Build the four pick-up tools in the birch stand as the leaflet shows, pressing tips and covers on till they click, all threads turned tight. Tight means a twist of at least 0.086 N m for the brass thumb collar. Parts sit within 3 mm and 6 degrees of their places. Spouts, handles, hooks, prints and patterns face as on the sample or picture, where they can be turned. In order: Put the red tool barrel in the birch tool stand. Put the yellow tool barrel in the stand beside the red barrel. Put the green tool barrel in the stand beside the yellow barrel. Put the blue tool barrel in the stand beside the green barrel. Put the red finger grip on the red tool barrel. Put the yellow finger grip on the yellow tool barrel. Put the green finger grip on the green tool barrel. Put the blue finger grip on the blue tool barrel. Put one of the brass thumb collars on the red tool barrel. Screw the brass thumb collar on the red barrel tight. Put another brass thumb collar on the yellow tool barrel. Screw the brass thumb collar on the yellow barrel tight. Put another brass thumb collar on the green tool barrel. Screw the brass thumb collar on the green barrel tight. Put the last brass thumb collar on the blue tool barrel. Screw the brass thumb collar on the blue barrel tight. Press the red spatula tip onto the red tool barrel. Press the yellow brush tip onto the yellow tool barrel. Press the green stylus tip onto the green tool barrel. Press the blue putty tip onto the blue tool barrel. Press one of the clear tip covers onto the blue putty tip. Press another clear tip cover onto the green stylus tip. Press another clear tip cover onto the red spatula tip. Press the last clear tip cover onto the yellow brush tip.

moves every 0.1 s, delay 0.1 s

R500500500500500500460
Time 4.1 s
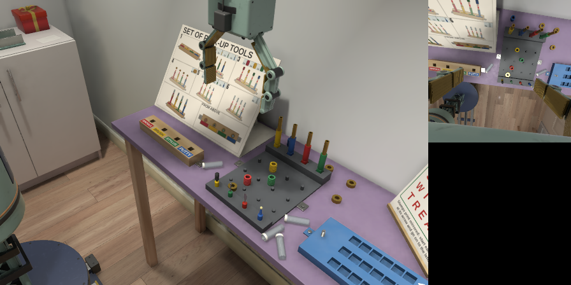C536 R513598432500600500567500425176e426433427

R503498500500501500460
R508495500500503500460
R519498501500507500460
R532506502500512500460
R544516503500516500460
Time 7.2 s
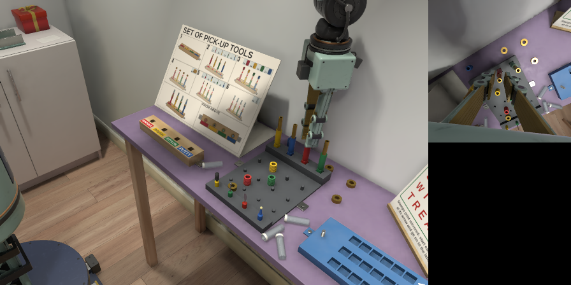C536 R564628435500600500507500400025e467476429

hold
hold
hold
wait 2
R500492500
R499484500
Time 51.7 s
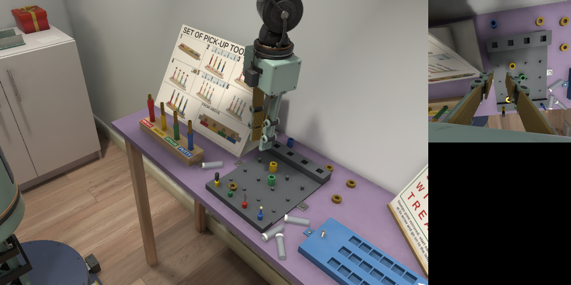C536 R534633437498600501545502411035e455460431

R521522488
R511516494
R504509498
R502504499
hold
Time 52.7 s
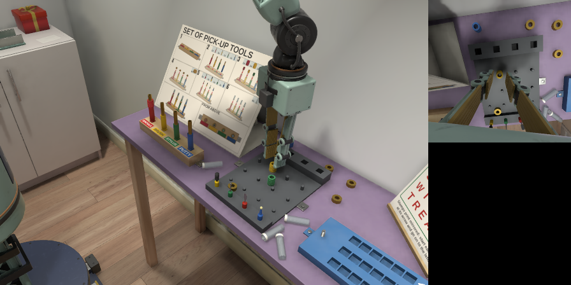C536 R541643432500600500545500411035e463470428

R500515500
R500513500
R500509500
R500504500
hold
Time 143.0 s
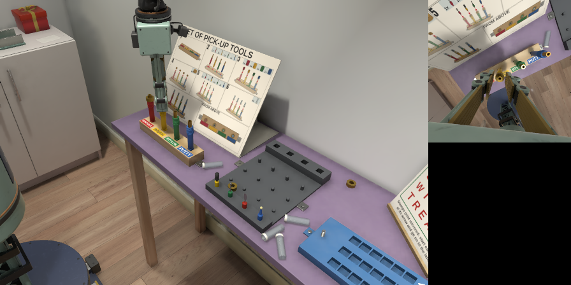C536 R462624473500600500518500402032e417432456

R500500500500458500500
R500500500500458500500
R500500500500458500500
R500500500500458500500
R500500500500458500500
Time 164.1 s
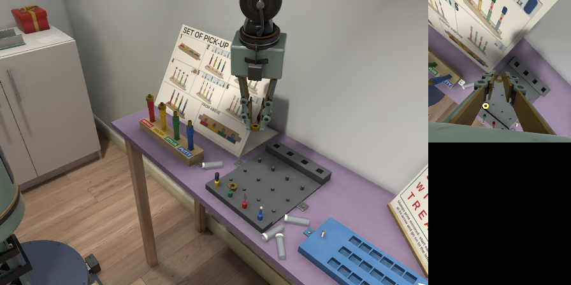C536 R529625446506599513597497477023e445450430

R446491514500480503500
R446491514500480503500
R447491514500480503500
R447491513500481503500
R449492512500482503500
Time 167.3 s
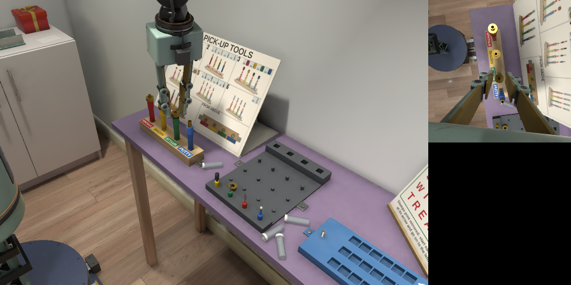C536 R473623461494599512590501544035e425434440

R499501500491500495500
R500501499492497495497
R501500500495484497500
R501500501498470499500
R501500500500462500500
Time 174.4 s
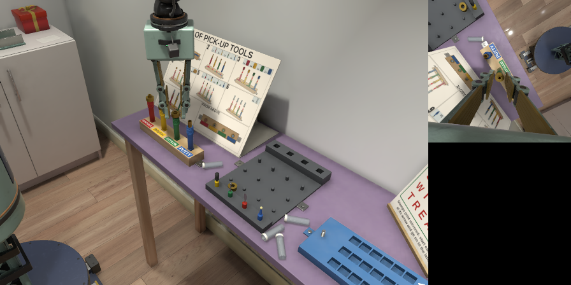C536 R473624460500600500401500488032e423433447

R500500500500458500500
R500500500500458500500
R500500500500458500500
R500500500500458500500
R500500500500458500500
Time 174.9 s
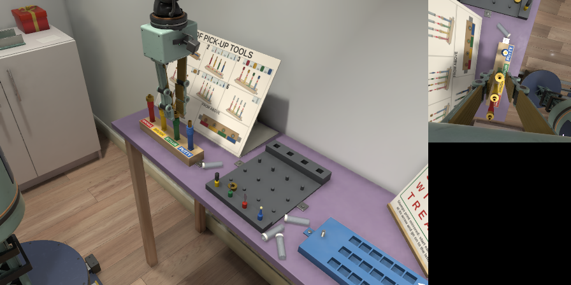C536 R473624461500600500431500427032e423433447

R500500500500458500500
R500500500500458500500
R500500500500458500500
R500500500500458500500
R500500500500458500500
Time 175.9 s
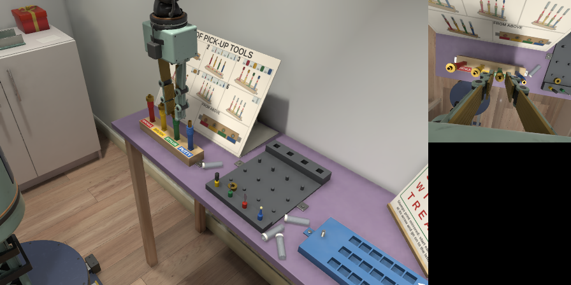C536 R472624461500600500576500435032e423433447

R500500500500458500500
R500500500500458500500
R500500500500459500500
R500500500500458500500
R500500500500458499500
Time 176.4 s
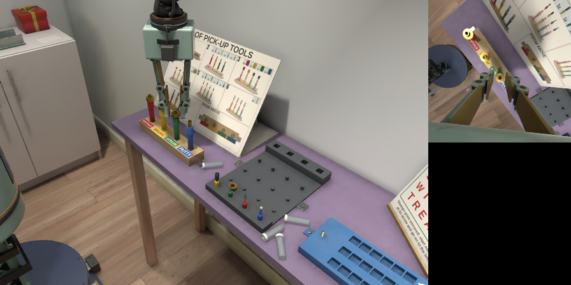C536 R472624461500600500600500505032e423433447

R500500500500458499500
R500500500500458500500
R500500500500458500500
R500500500500458500500
R500499500500458500500
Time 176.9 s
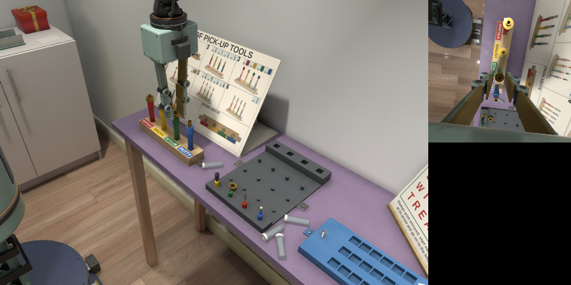C536 R473624461500600500574500568032e423433447

R500500500500458500500
R500500500500459500500
R500500500500466500500
R500500500500482500500
R500500500500495500500
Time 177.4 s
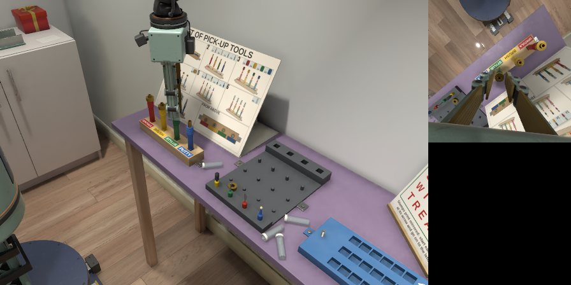C536 R472624461500600500502500600032e423433447

hold
R500500500500500500468
hold
hold
hold
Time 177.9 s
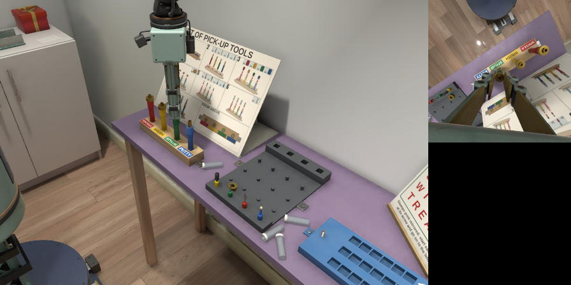C536 R472624461500600500497500600024e423433447

hold
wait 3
R500500500500517500500
R500500500500534500500
R500500500500542500500
R500500500500543500500
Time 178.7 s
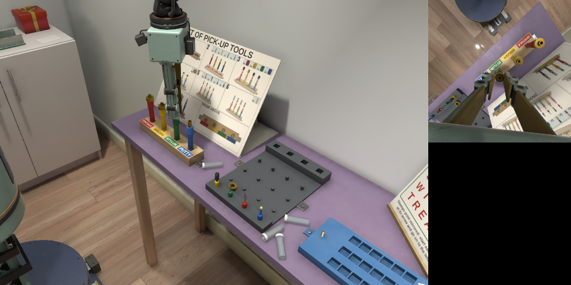C536 R472624461500600500521500598023e423433447

R500500500500542500500
R500500500500542500500
R500500500500542500500
R500500500500542500500
R500500500500542501500
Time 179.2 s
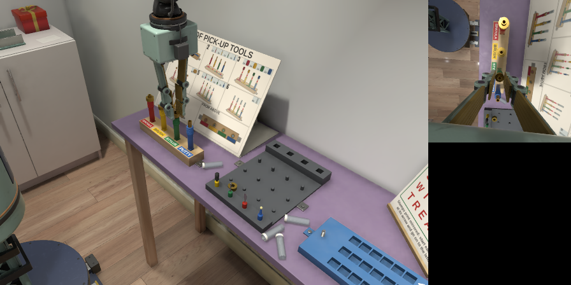C536 R473624461501600500583499555023e423433447

R500500500500542501500
R500500500500542500500
R500500500500543500500
R500500500500542500500
R500500500500542501500
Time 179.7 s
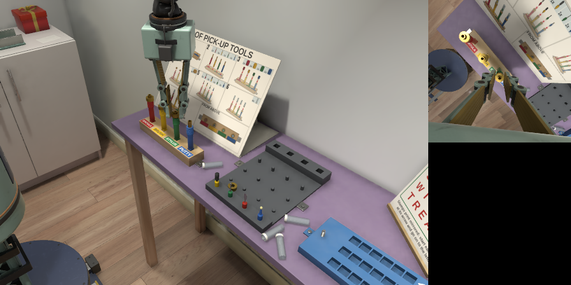C536 R473624461501600500598499482023e423433447

R500500500500542500500
R500500500500542500500
R500500500500542500500
R500500500501542500500
R500500500501542500500
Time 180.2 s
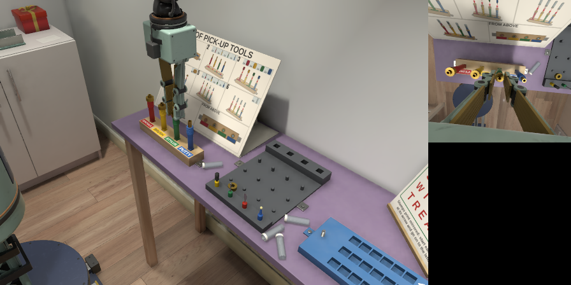C536 R473624461501600500564499424023e423433447

R500500500501542500500
R500500500500542501500
R500500500500542500500
R500500500500543500500
R500500500501542500500
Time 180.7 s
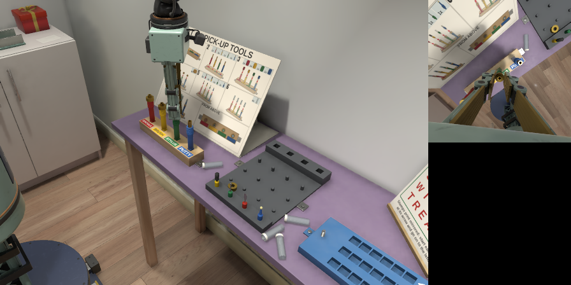C536 R473624460500600499486499401023e423433447

R500500500501542500500
R500500500500542500500
R500500501500542500500
R500500501500542500500
R500500500501542500500
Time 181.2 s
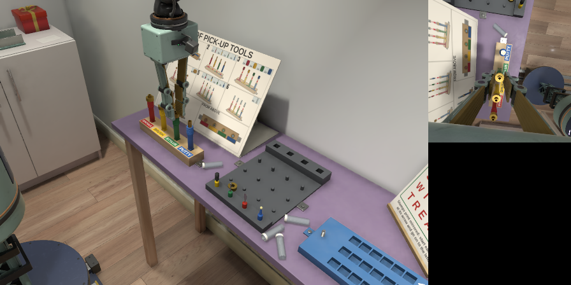C536 R473624460500600499421499439023e423433447

R500500500501542500500
R500500500500542500500
R500500501500542500500
R500500500500542499500
R500500500500542499500
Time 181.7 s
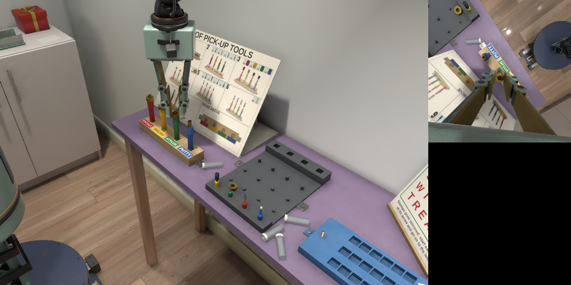C536 R473624461499600500401499511023e423433447

R500500500500542500500
R500500500500543500500
R500500500500542500500
R500500500500537500510
R500500500500522500508
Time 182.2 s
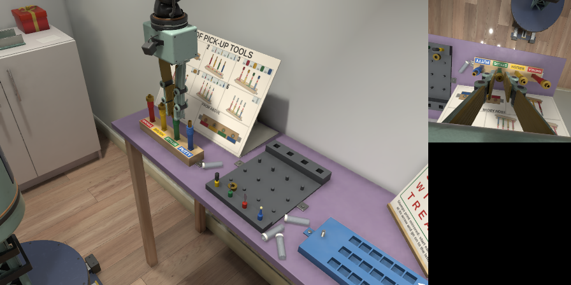C536 R472624461500600500437500577023e423433447

hold
R500500500
hold
hold
R500500500500495500500
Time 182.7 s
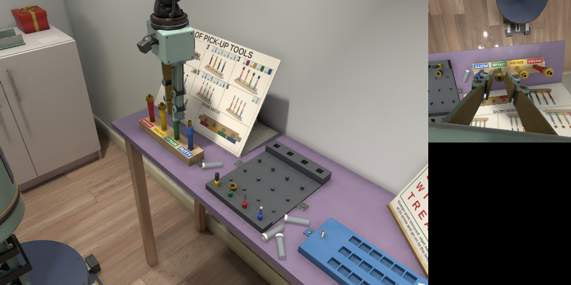C536 R473624461500600500453500588032e423433447

R500500500500479500500
R500500500500465500500
R500500500500458500500
R500500500500458500500
R500500500500458500500
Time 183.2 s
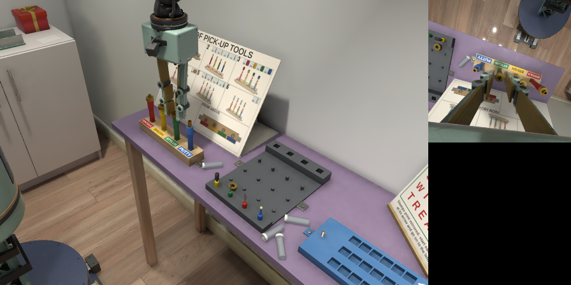C536 R473624461500600500416500554032e423433447

R500500500500458500500
R500500500500458500500
R500500500500458500500
R500500500500458500500
R500500500500458500500
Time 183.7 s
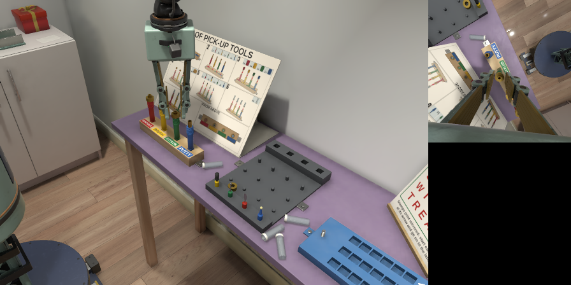C536 R473624461500600500402500481032e423433447

R500500500500458500500
R500500500500458500500
R500500500500458500500
R500500500500458500500
R500500500500458500500
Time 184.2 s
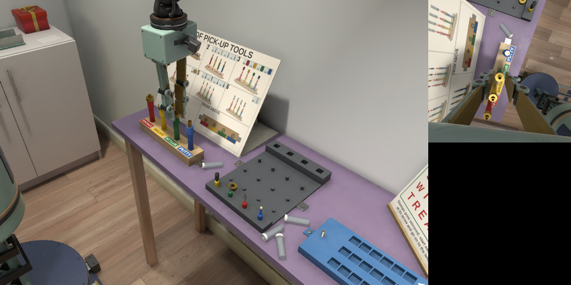C536 R472624461500600500442500418032e423433447

R500500500500458500500
R500500500500458500500
R500500500500458500500
R500500500500459500500
R500500500500458500500
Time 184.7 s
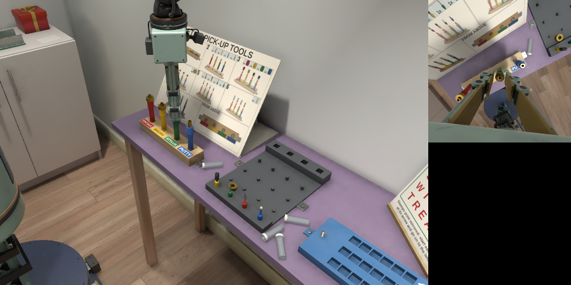C536 R472624461500600500515500401032e423433447

R500500500500458500500
R500500500500458500500
R500500500500458500500
R500500500500458500500
R500500500500458500500
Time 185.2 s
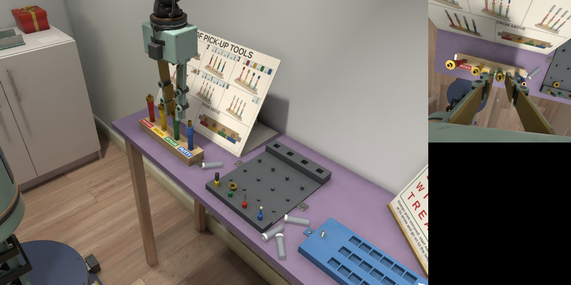C536 R472624461500600500580500440032e423433447

R500500500500458500500
R500500500500458500500
R500500500500458500500
R500500500500458500500
R500500500500458500500
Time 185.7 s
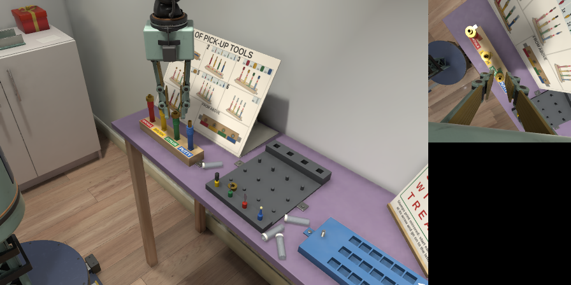C536 R472624461500600500599500512032e423433447

R500500500500458500500
R500500500500458500500
R500500500500458500500
R501500500500459500500
R501500500500459500500
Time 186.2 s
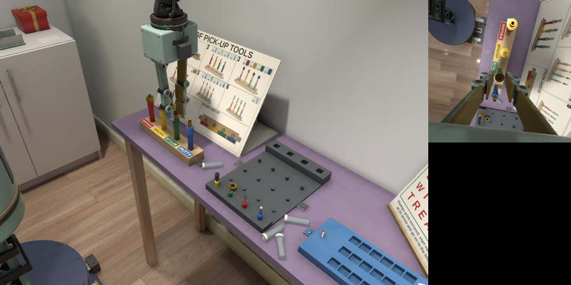C536 R472624461500600500563500577032e423433447

R500500500500458500500
R499500500500458500500
R500500500501466500500
R500500500501481500500
hold
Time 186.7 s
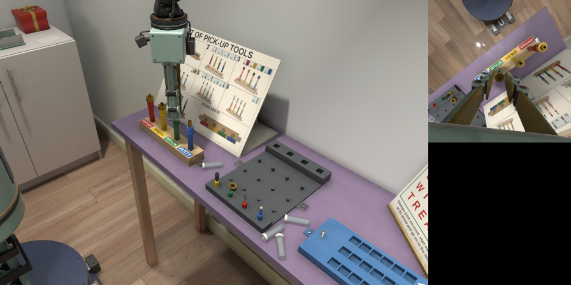C536 R473624461500600500501500600032e423433447

hold
R500500500500501500469
hold
hold
hold
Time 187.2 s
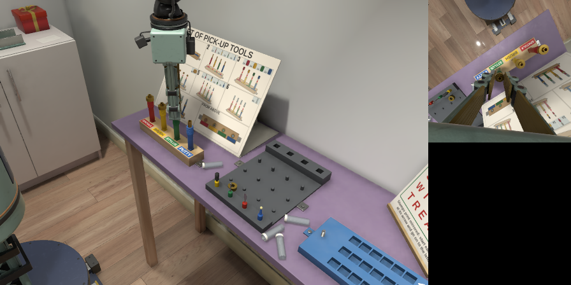C536 R472624461500600501499499600024e423433447

hold
hold
R500500500500517500500
R500500500499534500500
R500500500499542500500
R500500500500542500500
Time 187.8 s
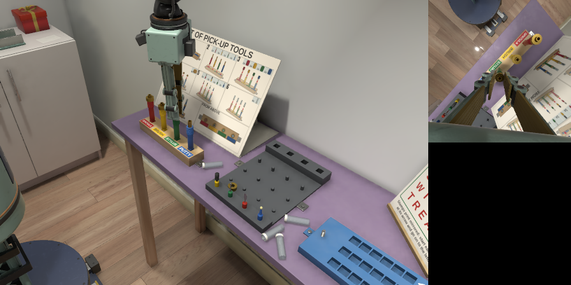C536 R472624461500600500530500595023e423433447

R500500499500542500500
R500500499500542500500
R500500500499542500500
R500500500499542500500
R500500500500542500500
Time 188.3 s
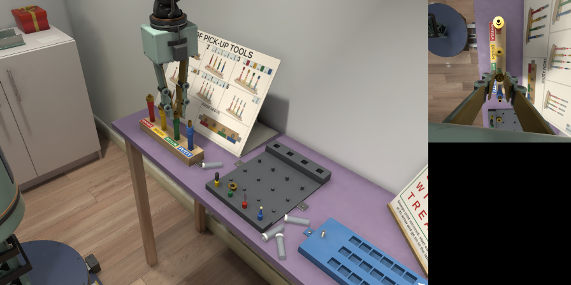C536 R473624461500600501584499554023e423433447

R500500500500542500500
R500500500500542501500
R500500500500542501500
R500500500500542500500
R499500500500542500500
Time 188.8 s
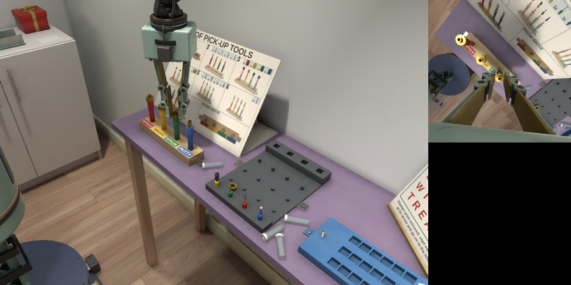C536 R473625461500600500598500481023e423433447

R499500500500542500500
R500500500500542501500
R500500500501543501500
R500500500501542501500
R500500500500542500500
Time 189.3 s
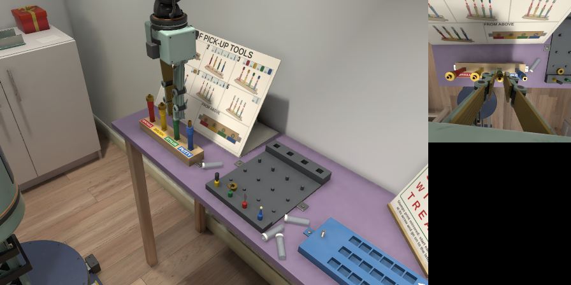C536 R473625460500600500551500414023e423434447

R500500500500542500500
R500500500500542500500
R500500500501542500500
R500500500500542500500
R500500500500542500500
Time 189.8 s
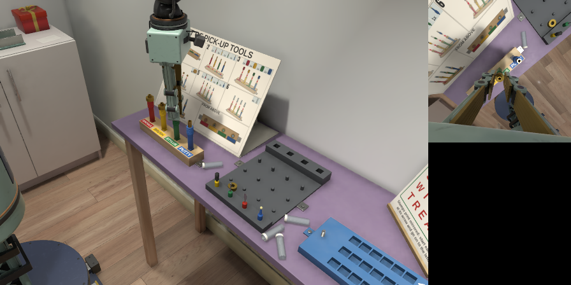C536 R473625460500600500484500401023e423434447

R500500501500542500500
R500500500500542500500
R500500500500542500500
R500500500501542500500
R500500500501542500500
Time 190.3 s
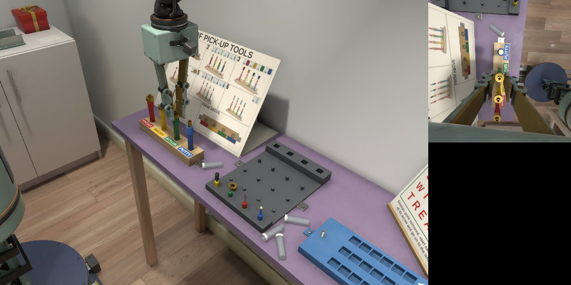C536 R473625461500600499420499440023e423434447

R500500500500542500500
R500500500500542500500
R500500500500542500500
R500500500500542500500
R500500500500542500500
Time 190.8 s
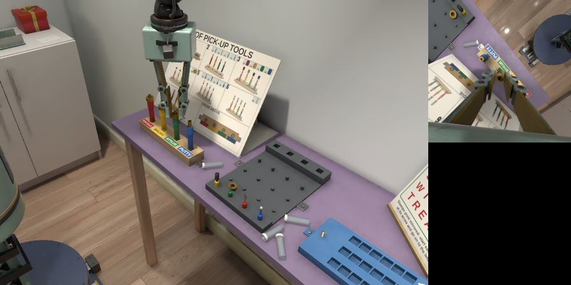C536 R473625460500600500401500512023e424434447

R500500500500542500500
R500500500500542500500
R500500500500542500500
R500500500500537500510
R500500500500521500508
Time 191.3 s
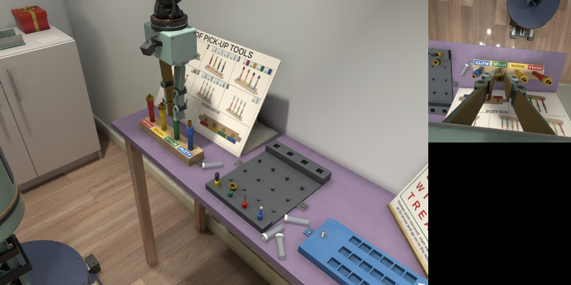C536 R473625460500600500437499578023e424434447

R500500500500507500500
hold
R500500500500494500500
R500500500500479500500
R500500500500465500500
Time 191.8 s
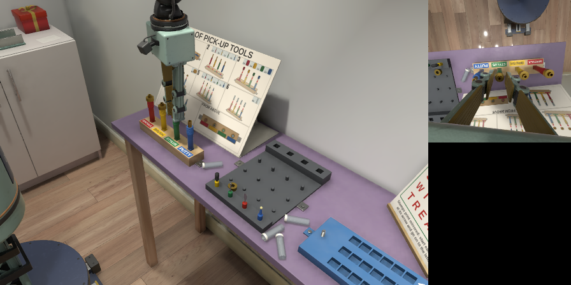C536 R473625460500600501451499587032e424434447

R500500500500458500500
R500500500500456500500
R500500500500456500500
R500500500500457500500
R500500500500457500500
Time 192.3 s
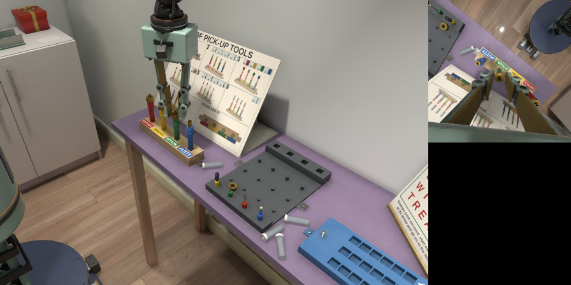C536 R472625460499600500403499525032e424434447

R500500500500457500500
R500500500500457500500
R500500500500458500500
R500500500500457500500
R500500500500457500500
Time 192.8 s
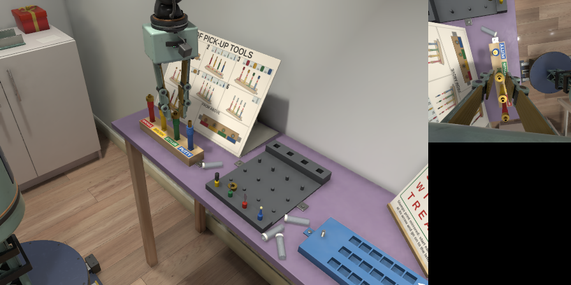C536 R472625460499600500410500457032e424434447

R500500500500457500500
R500500500500457500500
R500500500500457500500
R500500500500457500500
R500500500500457500500
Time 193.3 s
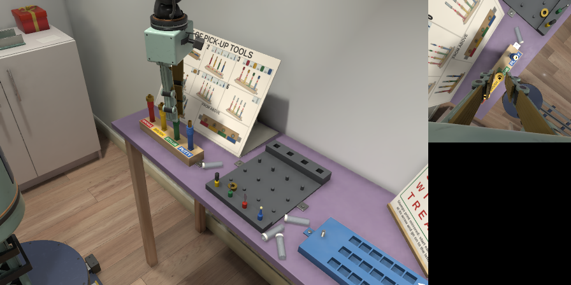C536 R472625460500600500474500403032e424434447

R500500500500458500500
R500500500500459500500
R500500500500462500500
R500500500500477500500
hold
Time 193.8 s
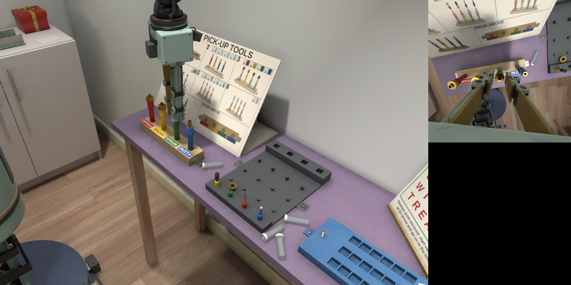C536 R472625460500600500540500408032e423434447

hold
R500500500500500500469
hold
hold
hold
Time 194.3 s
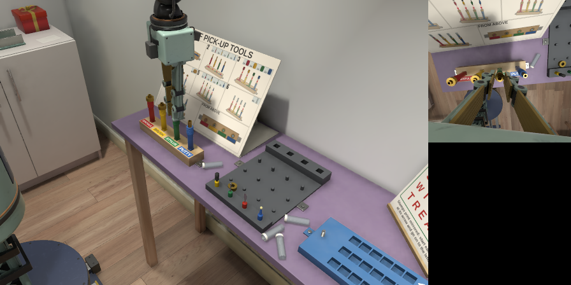C536 R472625461500600500547500412024e423434447

hold
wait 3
R500500500500517500500
R500500500500534500500
R500500500500542500500
R500500500500542500500
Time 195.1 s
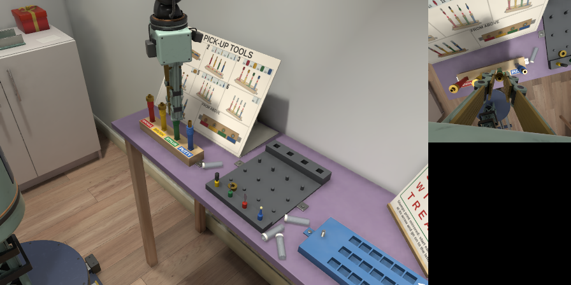C536 R472625461500600500525500403023e423434447

R500500500500542500500
R500500500500542500500
R500500500500542500500
R500500500500541500500
R500500500500541500500
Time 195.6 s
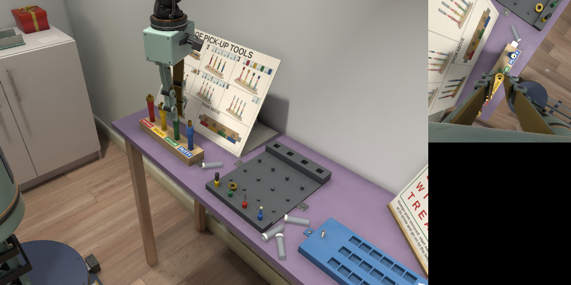C536 R472625461500600500451500413023e424434447

R500500500500542500500
R500500500500542500500
R500500500500542500500
R500500500500542500500
R500500500500542500500
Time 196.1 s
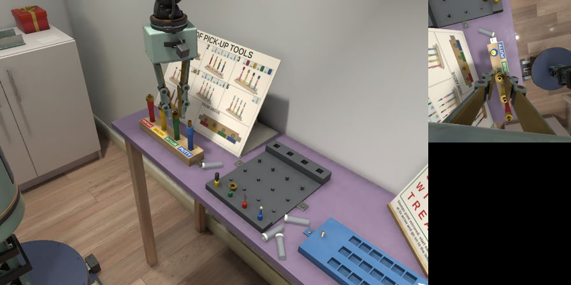C536 R473625461500600500404500471023e424434447

R500500500500542500500
R500500500500543500500
R500500500500543500500
R500500500500539500500
R500500500500526500500
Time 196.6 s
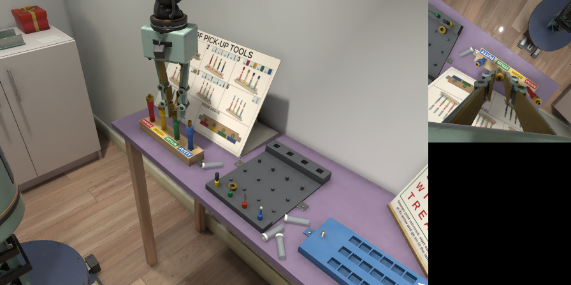C536 R473625461500600500410500544024e424434447

hold
hold
hold
R500499500500495500500
R500499500500490500500
